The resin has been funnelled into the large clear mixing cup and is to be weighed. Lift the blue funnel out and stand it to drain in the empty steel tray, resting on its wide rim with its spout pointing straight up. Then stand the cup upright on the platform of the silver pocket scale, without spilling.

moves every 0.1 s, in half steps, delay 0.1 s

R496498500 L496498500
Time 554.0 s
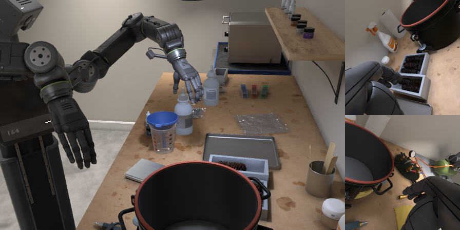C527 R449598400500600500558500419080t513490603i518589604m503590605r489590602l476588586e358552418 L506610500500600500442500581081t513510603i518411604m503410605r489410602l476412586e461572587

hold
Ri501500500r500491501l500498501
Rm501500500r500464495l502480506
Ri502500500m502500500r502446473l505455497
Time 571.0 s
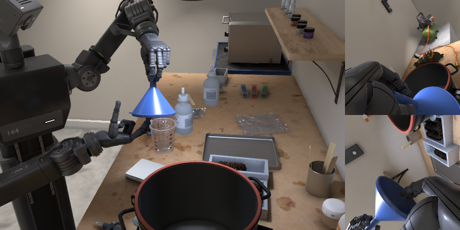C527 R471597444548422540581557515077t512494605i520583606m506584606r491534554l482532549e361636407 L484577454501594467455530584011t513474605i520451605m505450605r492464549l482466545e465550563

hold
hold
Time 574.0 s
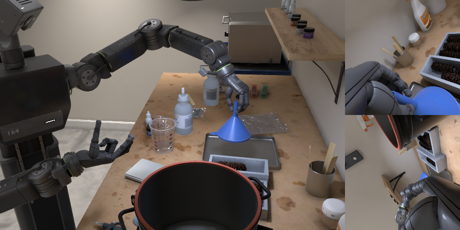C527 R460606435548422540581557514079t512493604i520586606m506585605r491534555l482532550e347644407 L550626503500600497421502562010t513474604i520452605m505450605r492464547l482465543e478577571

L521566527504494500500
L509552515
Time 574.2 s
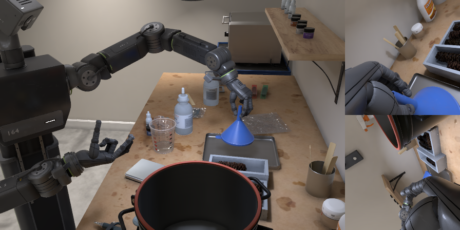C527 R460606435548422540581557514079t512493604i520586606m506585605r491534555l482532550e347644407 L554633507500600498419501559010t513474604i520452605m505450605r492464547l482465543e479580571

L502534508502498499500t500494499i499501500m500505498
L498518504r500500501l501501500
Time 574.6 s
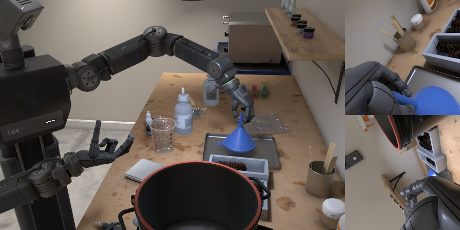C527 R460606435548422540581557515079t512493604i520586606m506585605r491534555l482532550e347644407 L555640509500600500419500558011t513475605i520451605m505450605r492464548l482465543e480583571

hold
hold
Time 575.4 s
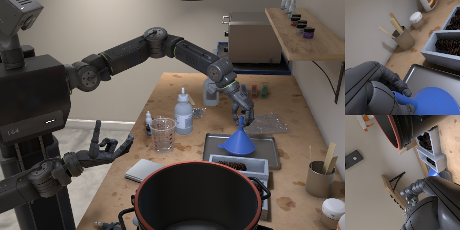C527 R460606435548422540581557515079t512493604i520586606m506585605r491534555l482532550e347644407 L556643509500600500419500558011t513474605i519451605m505450605r492464548l482466544e481584571

L498518501
L498512501
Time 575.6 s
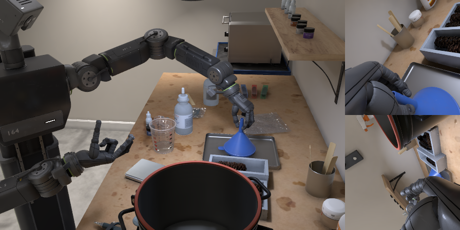C527 R460606435548422540581557515079t512493604i520586606m506585605r491534555l482532550e347644407 L556645509500600500419500558011t513474605i519451605m505450605r492464548l482466544e481585571

hold
hold
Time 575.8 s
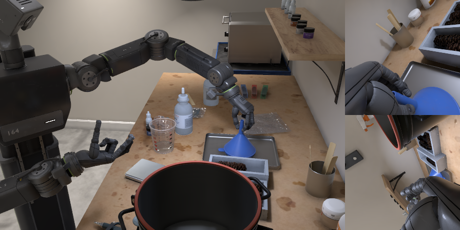C527 R460606435548422540581557515079t512493604i520586606m506585605r491534555l482532550e347644407 L556646509500600500419500558011t513474605i519451605m505450605r492464548l482466544e482586570

hold
Lt501493498r500500501
Lt500500501i501492501m500501499
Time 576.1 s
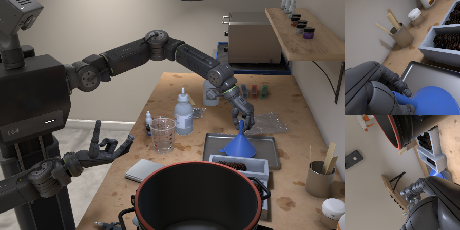C527 R460606435548422540581557514079t512493604i520586606m506585605r491534555l482532550e347644407 L556647509500600500419500558011t513474605i519451605m505450605r492464548l482466544e482587570

Lt499518502i503470500m500487501r500503510l501502505
Lt499541496i502450492m501459497r498488537l501500524
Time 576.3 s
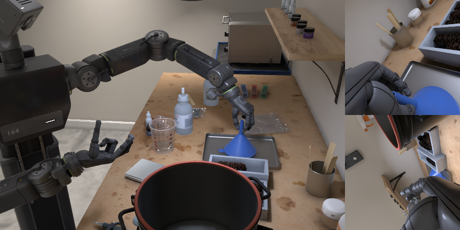C527 R460606435548422540581557515079t512493604i520586606m506585605r491534555l482532550e347644407 L556647509500600500419500558015t513476605i520447606m506449605r492465549l482466544e482587570

Lt499549487i498451485m498449491r497449546l497475542
Lt500539483i497470487m498457487r496424527l491437529
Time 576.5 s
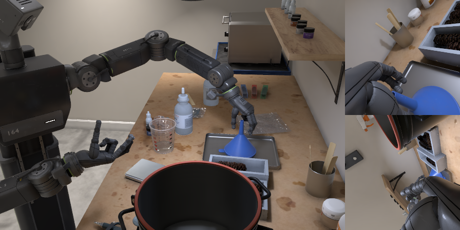C527 R460606435548422540581557515079t512493604i520586606m506585605r491534555l482532550e347644407 L556647509500600500419500558069t512501606i522413603m506424606r491464574l484469559e482587570

Lt500521487i496488492r499436503l491432504
Lt501508493i498494495r501472493l494455486
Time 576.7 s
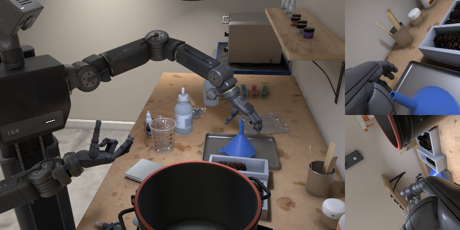C527 R460606435548422540581557515079t512493604i520586606m506585605r491534555l482532550e347644407 L556647509500600500419500558081t512526594i519395594m504397596r488408597l476426590e482587570

Lt501503497m499495496r501490494l500485488
L496496500t501498501i500502502m499502501r501501501e499496498
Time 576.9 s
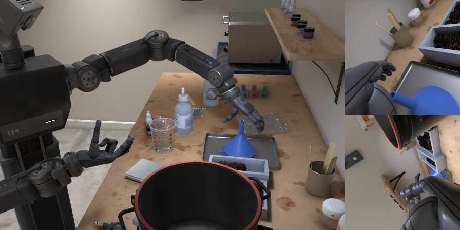C527 R460606435548422540581557515079t512493604i520586606m506585605r491534555l482532550e347644407 L556647509500600500419500558081t512530590i518392591m504392593r489394591l473400576e482587570

L496486500t500498502i500501501m500501501l502499499e500488496
L494472501t500496503i500503502m500503502e496482498
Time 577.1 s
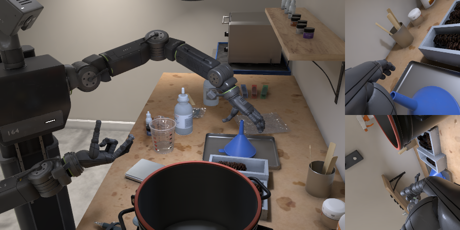C527 R460606435548422540581557515079t512493604i520586606m506585605r491534555l482532550e347644407 L556647509500600500419500558081t513530590i518392592m503392593r490393590l475399574e482586570

L492446502i500502502m500501502
L488426503500504500500m500501500
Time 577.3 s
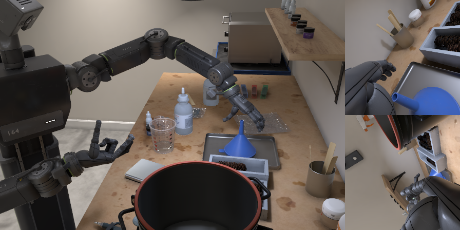C527 R460606435548422540581557515079t512493604i520586606m506585605r491534555l482532550e347644407 L556644509500600500418500558081t513527592i518394593m503394594r490395592l475398574e481584570

L470412504502512499500t500500501i500501501m500501501
L447412509503524501500t500499501
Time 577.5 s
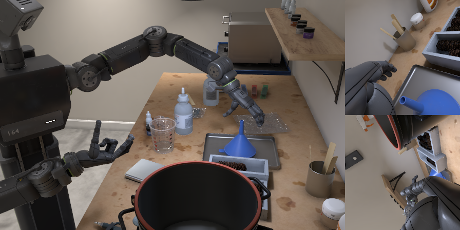C527 R460606435548422540581557515079t512493604i520586606m506585605r491534555l482532550e347644407 L555639509500600500419500559081t513527593i518395594m503394595r490395592l475398574e481582570

L418420514503538501500t500496502i500503501m500502501
L393432520504550502500t499500500i500501500m500500501
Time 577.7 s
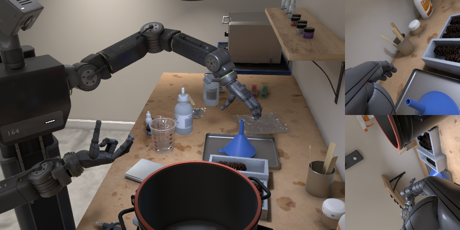C527 R460606435547422540581557515079t512493604i520586606m506585605r491534555l482532550e347644407 L552632509500600501423500564081t513526594i518395594m503395595r490395592l475398574e478579572

L377448525505558504500t500501500i500499500m500499500
L368464525507562503500
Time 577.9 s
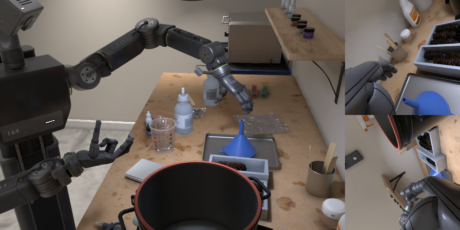C527 R460606435547422540581557515079t512493604i520586606m506585605r491534555l482532550e347644407 L543627511500600502432499574081t513525594i518397594m503395596r490395592l475398574e474576576

L366484525507566503500i500499500
L364498526507566503500e442496551
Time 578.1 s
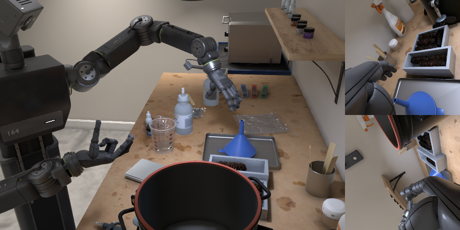C527 R460606435547422540581557515079t512493604i520586606m506585605r491534555l482532550e347644407 L533624513501600503445497584081t513526594i518395594m503394595r490395592l475398574e469574581

L364508526506568506500e444502547
L364514526506568506500
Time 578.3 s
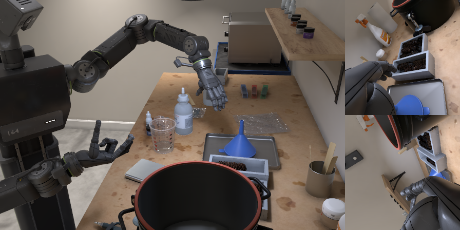C527 R460606435547422540581557515079t512493604i520586606m506585605r491534555l482532550e347644407 L523624515501600505461496592081t513526594i518395594m503394595r490395592l475398574e464574586

L364516526506568506500
L364516526506568506500
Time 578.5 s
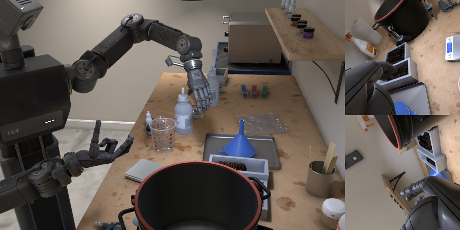C527 R460606435547422540581557515079t512493604i520586606m506585605r491534555l482532550e347644407 L513625517501600507479494597081t513526594i518395594m503394595r490395592l475398574e459574589

L368514525505564504500
L378514522505560504500
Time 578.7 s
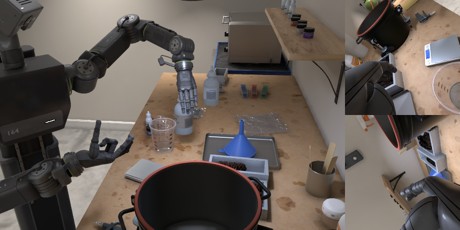C527 R460606435547422540581557515079t512493604i520586606m506585605r491534555l482532550e347644407 L503627519502600508496492600081t513526594i518395594m503394595r490395592l475398574e455575593

L401510517505548504500
L428508513505536504500
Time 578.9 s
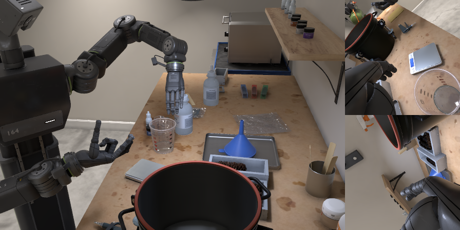C527 R460606435547422540581557515079t512493604i520586606m506585605r491534555l482532550e347644407 L493628521503600509512491599081t513526594i518395594m503394595r490395592l475398574e451576595

L456504508
hold
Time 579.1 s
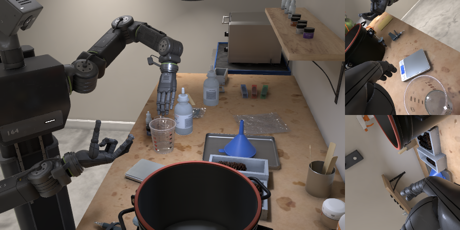C527 R460606435547422540581557515079t512493604i520586606m506585605r491534555l482532550e347644407 L488628522503599510521490597081t513526594i518395594m503394595r490395592l475398574e448576597

hold
L494500501500502500500
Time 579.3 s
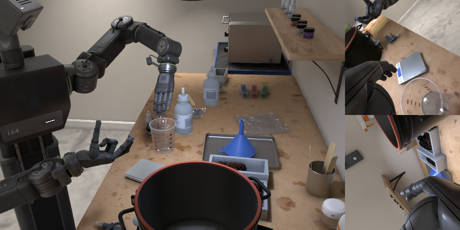C527 R460606435548422540581557515079t512493604i520586606m506585605r491534555l482532550e347644407 L487629522503599510524490597081t513526594i518395594m503394595r490395592l475398574e448577597

hold
hold
L496508498t500498502i500503502m500503502r500502502l501502502
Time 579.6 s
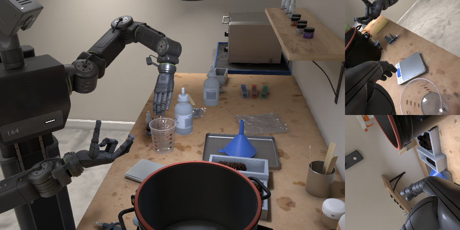C527 R460606435548422540581557515079t512493604i520586606m506585605r491534555l482532550e347644407 L486629522503599510524490596081t513526594i518395594m503394595r490395592l475398574e448577597

L496518493t500497502m500502501
L496540486t500498501m500503501
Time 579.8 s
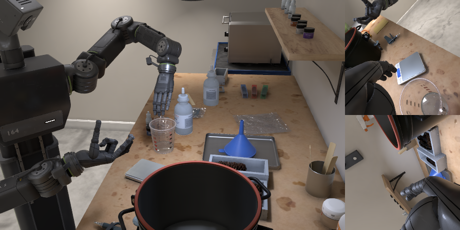C527 R460606435548422540581557515079t512493604i520586606m506585605r491534555l482532550e347644407 L486629522503599510525490596081t513526594i518395595m503395596r490395592l475399574e448577597

L495558480t500498500i500502501
L493570481t500495503i500504502m500502501
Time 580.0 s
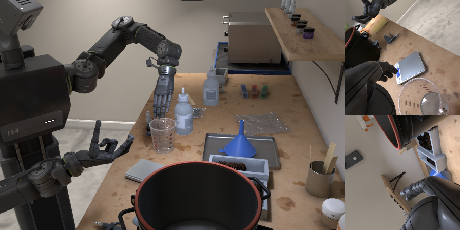C527 R460606435548422540581557515079t512493604i520586606m506585605r491534555l482532550e347644407 L486631521503599510525490596081t513524596i518397596m503396597r490396594l476400576e449577597

L492572484t500501499i500501500m500499500
L494566490t500498501i500501501m500501500
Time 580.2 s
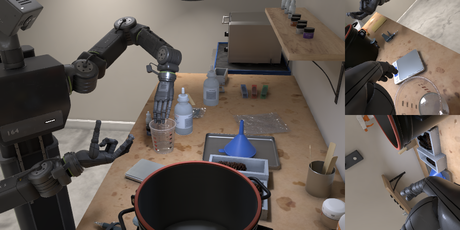C527 R460606435548422540581557514079t512493604i520586606m506585605r491534555l482532550e347644407 L486637519502599510525490596081t513523596i518399597m503398597r490397594l476400576e451578596

L496554493t500497501i500502501m500501500
L496540498
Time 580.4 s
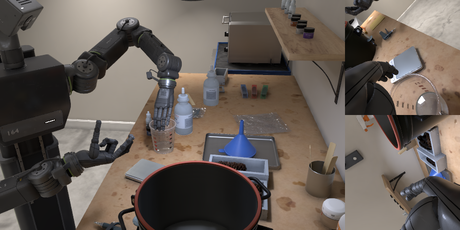C527 R460606435548422540581557514079t512493604i520586606m506585605r491534555l482532550e347644407 L486643518502599510525490596081t513523596i518400597m503397597r490397594l476400576e453579595

L497526499t500503498i500498498m500499500
L496516500t500504498i500496498
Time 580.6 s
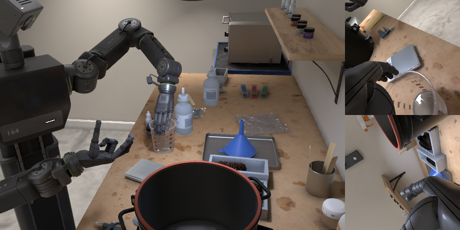C527 R460606435548422540581557514079t512493604i520586606m506585605r491534555l482532550e347644407 L486646518502599510524490596081t513519598i517401598m503398597r490397594l476400576e454579595

Lt500504498
hold
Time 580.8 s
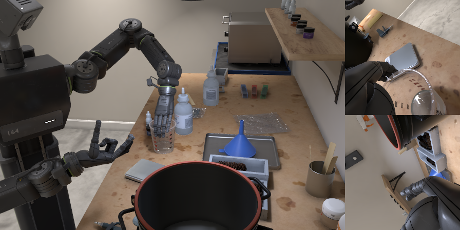C527 R460606435548422540581557514079t512493604i520586606m506585605r491534555l482532550e347644407 L486648518502599510525490596081t513522596i518399596m503398597r490397594l476400576e455579595

hold
hold
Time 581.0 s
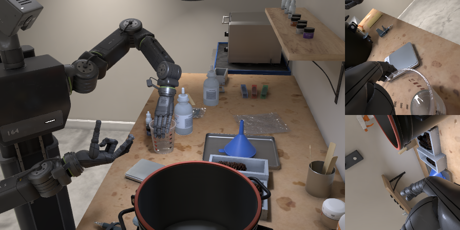C527 R460606435548422540581557514079t512493604i520586606m506585605r491534555l482532550e347644407 L486649518503599510525490596081t513524595i518397596m503397597r490397594l476400576e455579595

Lt500496503i500506504m500505504r500506504l500504504
Lt500489507i500512507m500511507r500511507l500510508
Lt500489507i500513508m500512508r500512507l500511509
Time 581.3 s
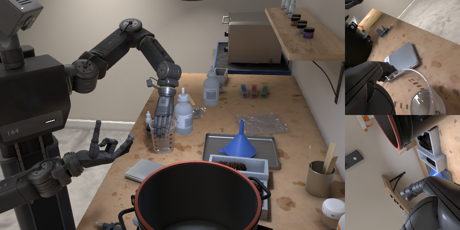C527 R460606435548422540581557515079t512493604i520586606m506585605r491534555l482532550e347644407 L486649518503599510525490596081t513522597i518400598m503400599r490399596l476402578e455579595

Li500512506m500512505r500512505l501510507
Lt500503498i500500499m500512502r500512502l501509506
